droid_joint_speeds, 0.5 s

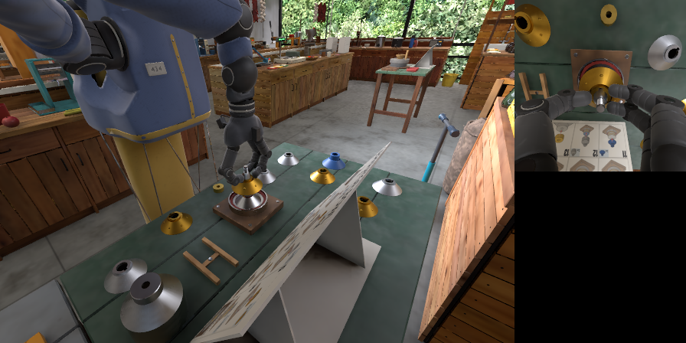R joints 116 35 -118 124 -68 10 90, 627 -148 113, -1 0 -100, 8 100 0, 24, tips 0 -25 159, 15 21 160, -15 22 160. Torso joints 627. Base. Camera 977 -547 452, -53 67 -52, 80 60 -3

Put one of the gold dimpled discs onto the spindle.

[-0.03, -0.01, -0.03, 0.00, 0.03, -0.04, 0.00, 0.94, 0.000, 0.000, 0.000, 0.000, 0.000, 0.000, 0.000, 0.000, 0.000, 0.003, 0.000, 0.000, 0.000]
